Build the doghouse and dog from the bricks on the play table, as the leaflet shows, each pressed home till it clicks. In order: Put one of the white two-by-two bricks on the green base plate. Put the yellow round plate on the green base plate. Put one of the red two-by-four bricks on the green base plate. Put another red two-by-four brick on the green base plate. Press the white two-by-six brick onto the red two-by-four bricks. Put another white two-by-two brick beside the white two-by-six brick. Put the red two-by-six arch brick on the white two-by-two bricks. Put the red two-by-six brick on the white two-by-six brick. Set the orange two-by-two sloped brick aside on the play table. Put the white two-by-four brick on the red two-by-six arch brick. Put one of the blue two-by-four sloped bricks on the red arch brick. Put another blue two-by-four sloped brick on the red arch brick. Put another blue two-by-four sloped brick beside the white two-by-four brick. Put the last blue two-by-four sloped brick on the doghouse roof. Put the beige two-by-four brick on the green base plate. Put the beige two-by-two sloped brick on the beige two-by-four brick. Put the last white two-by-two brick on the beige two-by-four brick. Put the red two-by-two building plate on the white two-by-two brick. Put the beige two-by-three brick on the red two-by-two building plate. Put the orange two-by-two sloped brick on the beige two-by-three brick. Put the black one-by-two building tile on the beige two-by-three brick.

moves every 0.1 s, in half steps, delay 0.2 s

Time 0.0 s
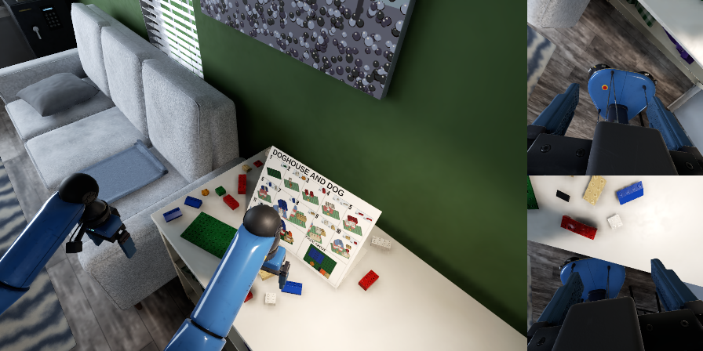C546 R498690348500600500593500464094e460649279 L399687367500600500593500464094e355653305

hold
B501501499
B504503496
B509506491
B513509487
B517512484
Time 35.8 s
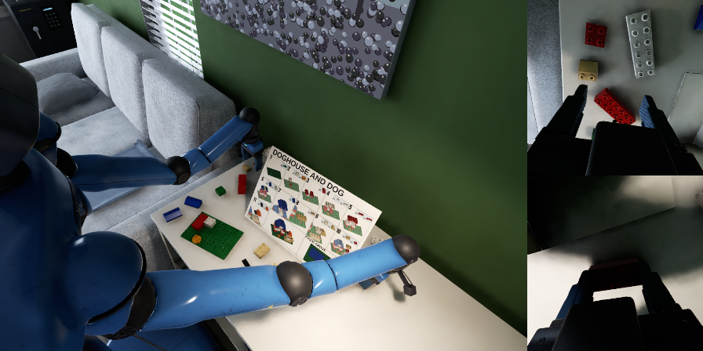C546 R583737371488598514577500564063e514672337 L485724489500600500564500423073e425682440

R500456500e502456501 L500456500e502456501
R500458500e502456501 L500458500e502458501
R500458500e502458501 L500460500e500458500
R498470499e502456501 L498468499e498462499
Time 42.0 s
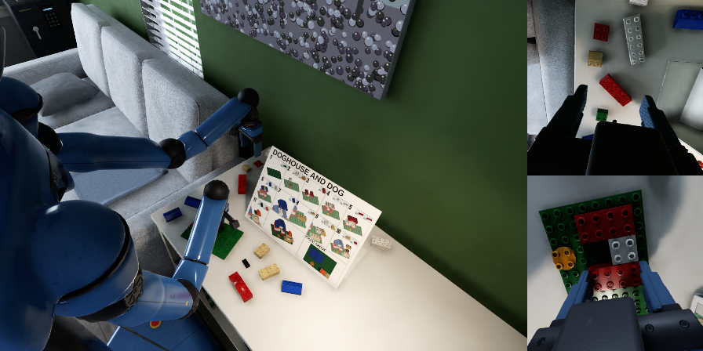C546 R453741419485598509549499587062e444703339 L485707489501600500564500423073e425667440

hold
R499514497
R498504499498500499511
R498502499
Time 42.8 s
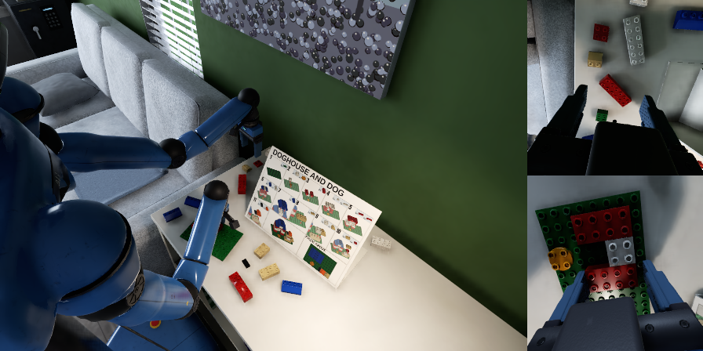C546 R453741419485599508549500587074e443703339 L485707489501600500564500423073e425667440

R508448507515504497500 L532538509518484489500
R530426512516514496500 L548560513527476481500
R554414519513524494500 L559572518533472475500
R570410526515532495500 L557572517531472474500
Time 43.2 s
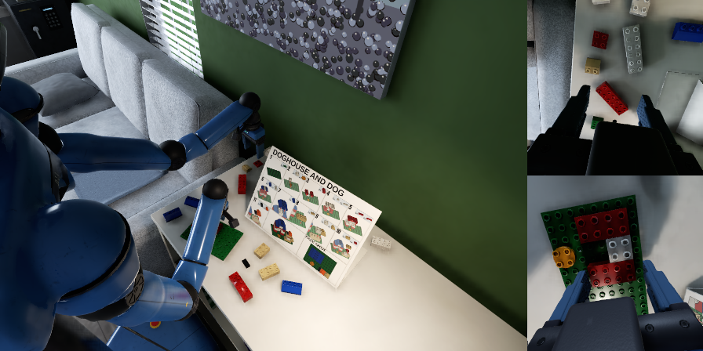C546 R454733420487598516552493585073e444703338 L490713491506599509571502430052e425670436

R577414530516534496500 L548564516526476475500
R580416530517536494500 L537554512519484483500
R582416531517538494500 L524540507513490489500
R584416530518536497500 L511522501507494492500
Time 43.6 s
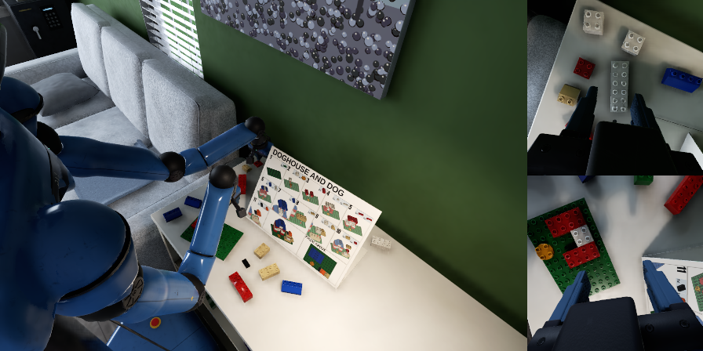C546 R470714426497595530570481569073e450700346 L502729494519593531583501445047e425674431

R583416529518536497500
R581414528515536497500
R581414528514536499500
R581416528515534502500
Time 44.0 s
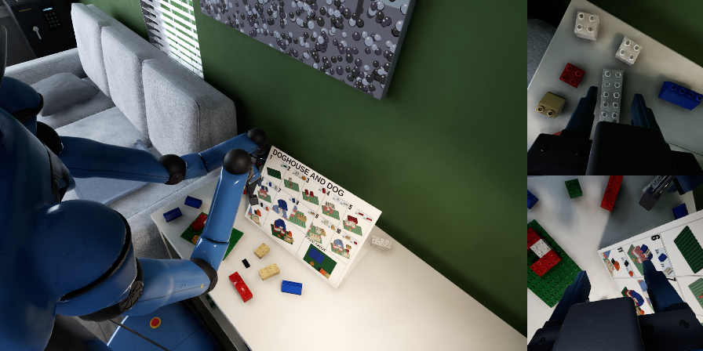C546 R489695432510590541586471543073e459693355 L504733495521591536585500448047e425675430

R582414526515534502500
R580412521514534503500
R577408519514534503500 L500498500
R574406515514534503500
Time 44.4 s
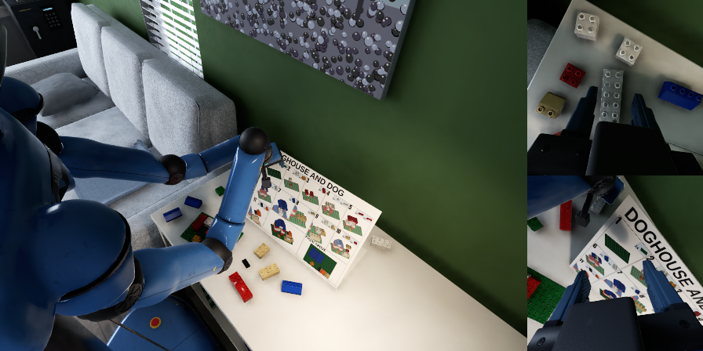C546 R507676438520586547594469515073e469682365 L504733495521591536585500448047e425675430

R571404513514532503500
R570402510515532506500 L500500500
R568402506515532506500
R565402503514532508500
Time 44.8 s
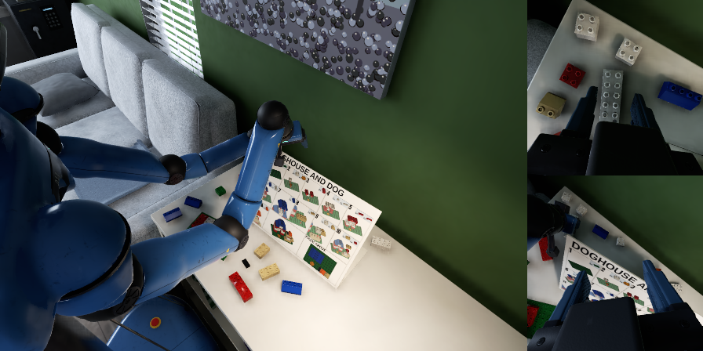C546 R526652442530581550595474484073e480667372 L504733495521591536585500448047e425675430

R564400502513532510500
R562398501510530510500
R561402498506530513500
R557416498499530518500
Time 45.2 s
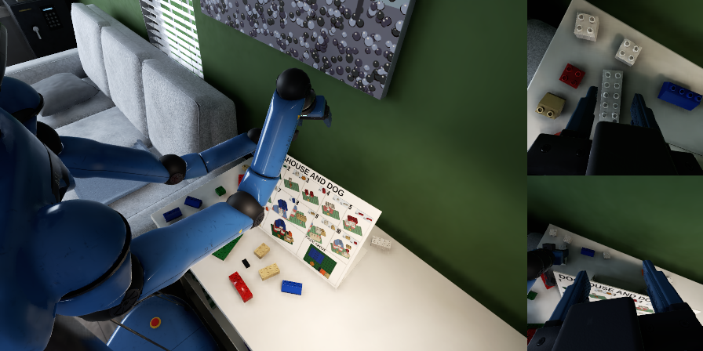C546 R539632442536579549591482462073e490648377 L504733495521591536585500448047e425675430

R553430496492528523500
R550460494488528525500
R545526494488526525500
R535582495487522523500
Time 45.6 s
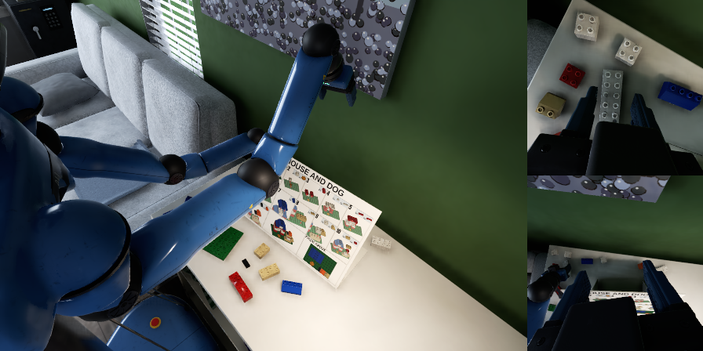C546 R553615441532587537580496440073e497621378 L504733495521591536585500448047e425675430

R522608499488514516500
R508600498492506509500
R501578498495500504500
R498546499
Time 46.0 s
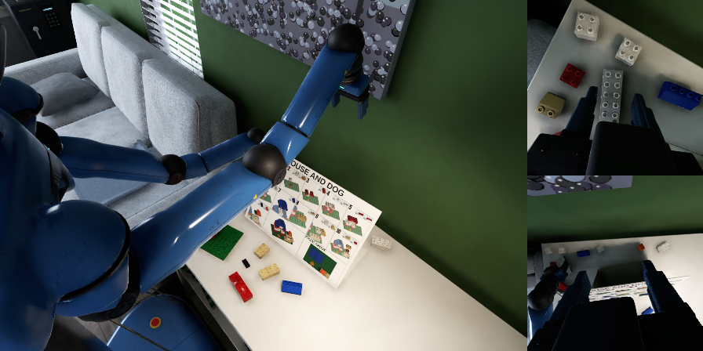C546 R558633440524593526573501432073e498624376 L504733495521591536585500448047e425675430

R497520498
hold
hold
hold
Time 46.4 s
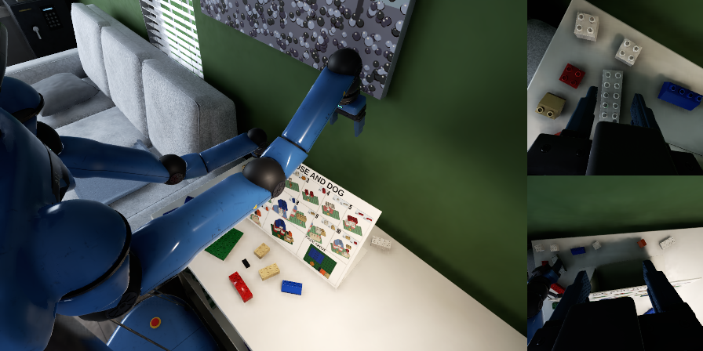C546 R558642440523594525573500432073e498629376 L504733495521591536585500448047e425675430

L496514500501490498500
L491530500503482499500
L494538499502488501500
L500534500500496500460
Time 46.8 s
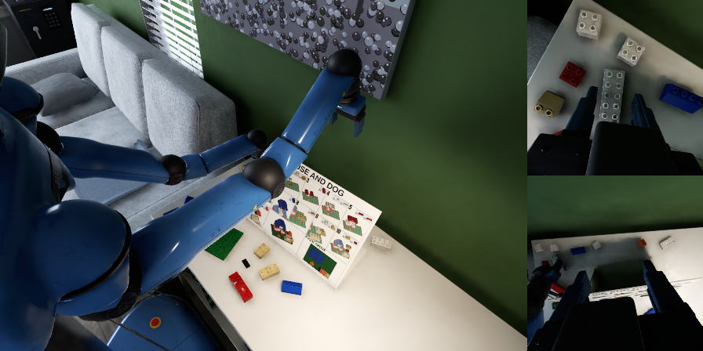C546 R558642440523594525573500432073e498629376 L503736495519591538589500454047e425675429

L500524500500498500460
L498510499501500498460
hold
L500500500500500500465
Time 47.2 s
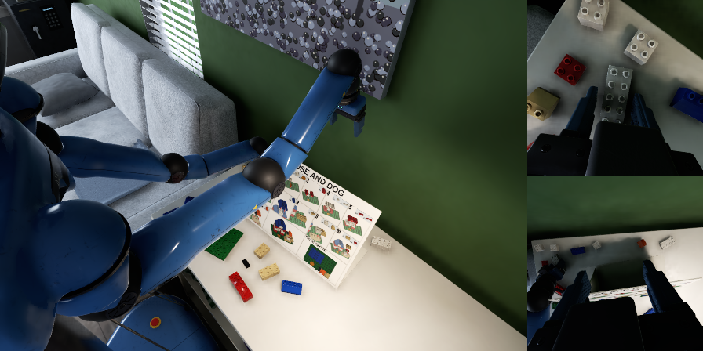C546 R558642440523594525573500432073e498629376 L503742495519590538590500456035e426674430

L500500500
hold
hold
hold
